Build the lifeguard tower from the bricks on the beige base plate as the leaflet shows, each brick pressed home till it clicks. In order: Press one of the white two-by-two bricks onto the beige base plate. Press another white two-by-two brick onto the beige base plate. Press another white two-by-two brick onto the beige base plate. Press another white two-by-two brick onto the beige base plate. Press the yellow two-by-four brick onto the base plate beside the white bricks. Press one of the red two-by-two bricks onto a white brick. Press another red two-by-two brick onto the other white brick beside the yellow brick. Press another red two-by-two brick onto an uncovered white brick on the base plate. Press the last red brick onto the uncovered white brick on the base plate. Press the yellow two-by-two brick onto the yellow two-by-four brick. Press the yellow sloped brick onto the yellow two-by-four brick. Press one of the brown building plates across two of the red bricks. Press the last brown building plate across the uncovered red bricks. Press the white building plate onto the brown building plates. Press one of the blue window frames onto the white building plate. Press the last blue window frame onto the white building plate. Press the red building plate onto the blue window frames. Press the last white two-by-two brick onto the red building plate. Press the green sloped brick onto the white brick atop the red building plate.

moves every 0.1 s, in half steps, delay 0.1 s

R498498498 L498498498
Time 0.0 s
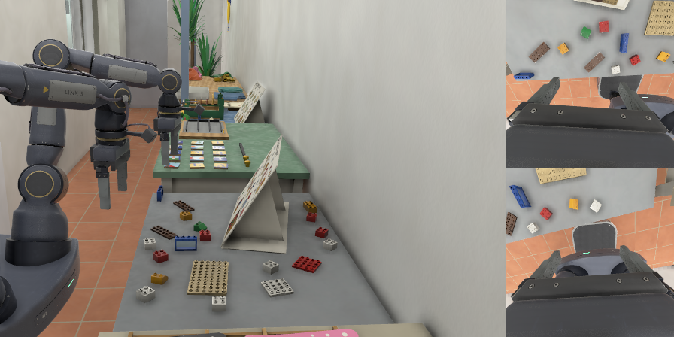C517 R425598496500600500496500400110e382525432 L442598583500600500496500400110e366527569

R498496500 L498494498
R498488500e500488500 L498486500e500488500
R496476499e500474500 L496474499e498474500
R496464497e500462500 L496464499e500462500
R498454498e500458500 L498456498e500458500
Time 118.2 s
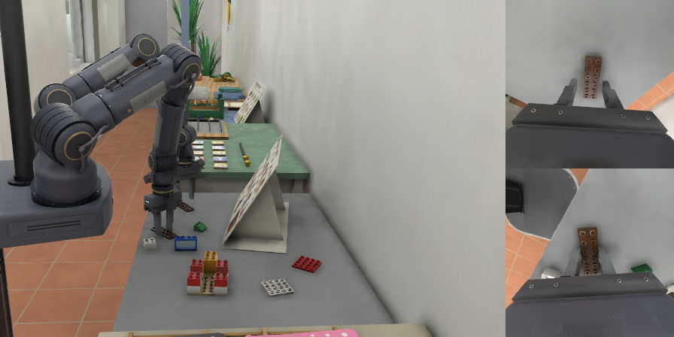C517 R437657578500600500568500573031e453526551 L446650635500600500422500437046e408523643

R503462494500504500500
R512446478500510500500
R522440459500518500500
R538446440500524500500
R552456420500526500500
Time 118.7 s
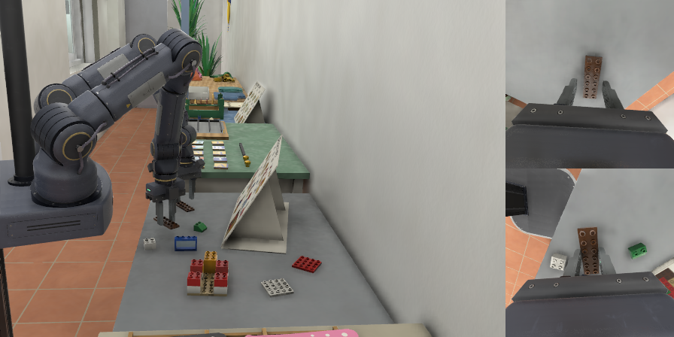C517 R441645572500600500575500566031e454517542 L446650635500600500422500437046e408523643

R558470409500526500500
R558482409500526500500
R560488408500528500500
R560492408500528500500
R559496407500526500500
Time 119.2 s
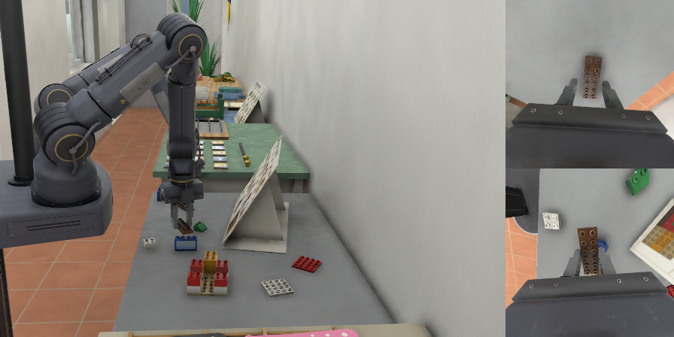C517 R457638549500600500589500545031e459508519 L446650635500600500422500437046e408523643

R561498406498526500500
R560500408498526500500
R560500408500526498500
R558502409500526498500
R558504409500526500500
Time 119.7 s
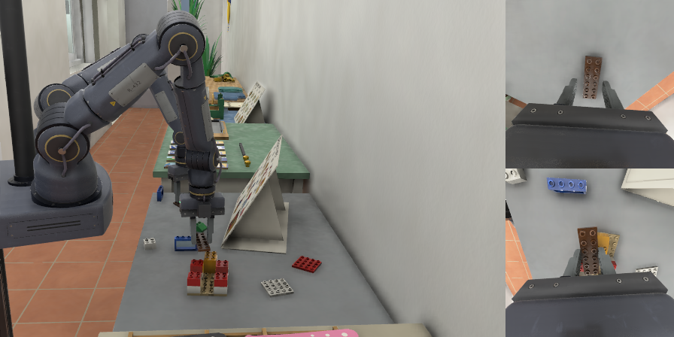C517 R473638524500600500597500522031e462508497 L446650635500600500422500437046e408523643

R555506417498524500500
R546508429500522500500
R529508453500516500500
R518510471500510498500
R509508485
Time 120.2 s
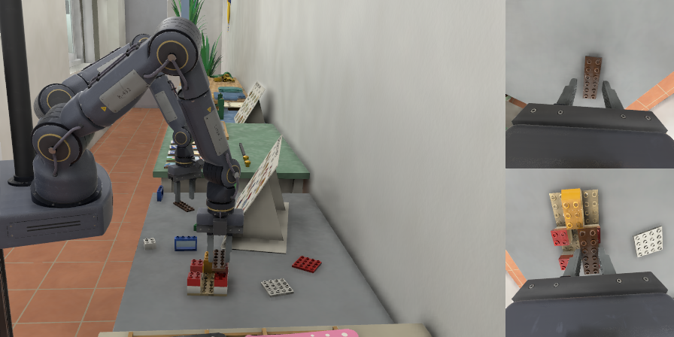C517 R485641506500600500600500503031e462511481 L446650635500600500422500437046e408523643

R505504493498502500500
hold
hold
R498498500
hold
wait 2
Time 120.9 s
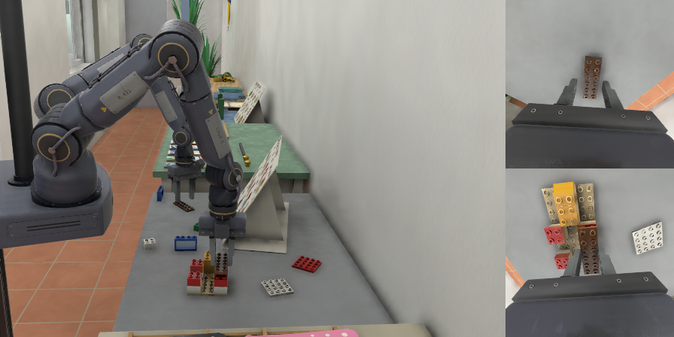C517 R486642504500600499600500502031e463512480 L446650635500600500422500437046e408523643

hold
R498504502
R498512502
R500512500
R500508500 L498500500
R498510500 L494510497
R498512500 L493520497
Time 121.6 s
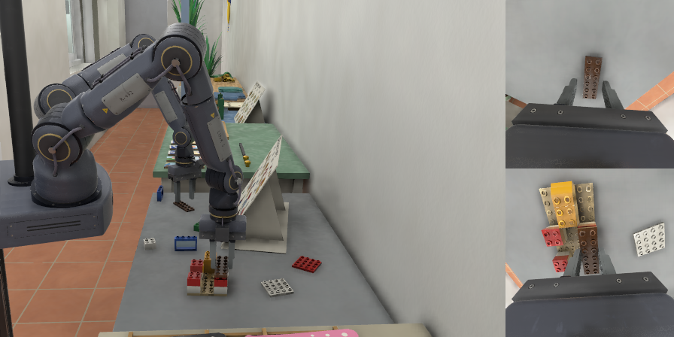C517 R487644504500600499600500502031e464514481 L446650635500600500422500437046e408523643

R498516500 L494524499
R498522500e515520499 L498522500
R498524500502500500500e515522499 L500516498
R498520500e510518500 L500508498
R498512500e506510501 L500504500
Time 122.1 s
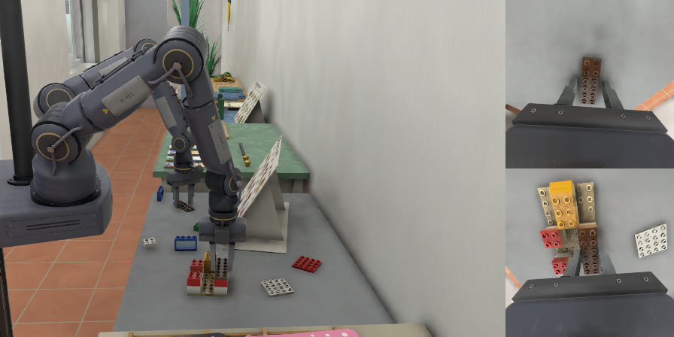C517 R487646504500600499600500502031e465515481 L445656635500600500422500437046e412527643

R498504500e500504498 L500500500
R498502500e500502498
Re502504498
hold
hold
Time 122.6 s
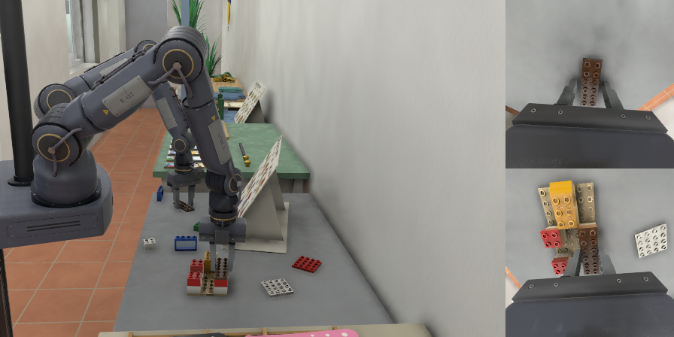C517 R487646504500600500600500502031e465515481 L445656635500600500422500437046e412527643

R498502500500500500515 L498500500500500500460
L498500500500500500460
L498500500500500500460
hold
L498498500500500500466
hold
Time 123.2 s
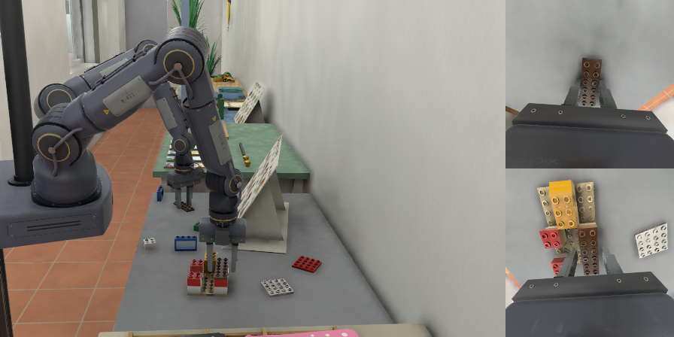C517 R487646504500600500600500502046e465515481 L445657635500600500422500437031e412527643

R496496501 L498496500
R498480502 L500482498500502500500
R500466500500502500500 L504466491
R505464495500512500500 L520460471500506500500
R510474490502522500532 L536462450500510500500
